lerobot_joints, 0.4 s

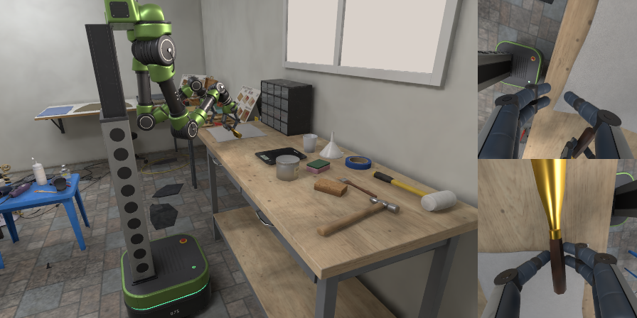R joints -40 14 106 -26 -88 -144, 491 65 90, 0 0 -100, -100 4 0, 16, tips 0 -18 145, 12 15 146, -12 16 147. L joints -7 -12 140 -11 -90 -167, 400 202 115, 0 0 -100, 98 17 0, 20, tips 0 19 145, 12 -18 146, -12 -18 146. Torso joints 688. Base. Camera -102 -1503 547, 35 86 -36, 92 -39 -3
{"right_j1.pos": -40.4, "right_j2.pos": 14.1, "right_j3.pos": 105.8, "right_j4.pos": -26.0, "right_j5.pos": -88.3, "right_j6.pos": -143.7, "right_grip.pos": 13, "right_thumb_x.pos": 0.0, "right_thumb_y.pos": -17.6, "right_thumb_z.pos": 144.9, "right_index_x.pos": 11.5, "right_index_y.pos": 15.5, "right_index_z.pos": 146.4, "right_middle_x.pos": -11.5, "right_middle_y.pos": 15.9, "right_middle_z.pos": 146.8, "left_j1.pos": -7.3, "left_j2.pos": -11.8, "left_j3.pos": 140.4, "left_j4.pos": -11.0, "left_j5.pos": -90.1, "left_j6.pos": -166.6, "left_grip.pos": 16, "left_thumb_x.pos": 0.0, "left_thumb_y.pos": 18.8, "left_thumb_z.pos": 145.2, "left_index_x.pos": 11.5, "left_index_y.pos": -18.2, "left_index_z.pos": 146.2, "left_middle_x.pos": -11.5, "left_middle_y.pos": -18.2, "left_middle_z.pos": 146.2, "t1.pos": 688.3, "forward.pos": 0.0, "left.pos": 0.0, "turn_left.pos": 0.0}

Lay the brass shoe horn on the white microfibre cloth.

{"right_j1.pos": -40.4, "right_j2.pos": 15.0, "right_j3.pos": 106.8, "right_j4.pos": -26.0, "right_j5.pos": -90.1, "right_j6.pos": -144.7, "right_grip.pos": 1, "right_thumb_x.pos": 0.0, "right_thumb_y.pos": -2.9, "right_thumb_z.pos": 139.2, "right_index_x.pos": 11.5, "right_index_y.pos": 4.7, "right_index_z.pos": 142.6, "right_middle_x.pos": -11.5, "right_middle_y.pos": 2.3, "right_middle_z.pos": 141.9, "left_j1.pos": -7.3, "left_j2.pos": -11.8, "left_j3.pos": 140.4, "left_j4.pos": -11.1, "left_j5.pos": -90.1, "left_j6.pos": -166.6, "left_grip.pos": 16, "left_thumb_x.pos": 0.0, "left_thumb_y.pos": 19.1, "left_thumb_z.pos": 145.3, "left_index_x.pos": 11.5, "left_index_y.pos": -18.5, "left_index_z.pos": 146.3, "left_middle_x.pos": -11.5, "left_middle_y.pos": -18.5, "left_middle_z.pos": 146.3, "t1.pos": 688.3, "forward.pos": 0.0, "left.pos": 0.0, "turn_left.pos": 0.0}
